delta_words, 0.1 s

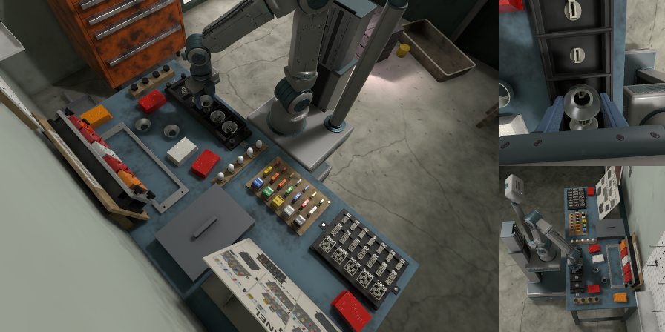R -122 809 693, 1 100 0, 71 -1 71, 53. Base. Camera 873, 4 88 47, 100 -5 0

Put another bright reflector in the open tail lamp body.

R left 1 down 9 away 1 close 8 B500500500
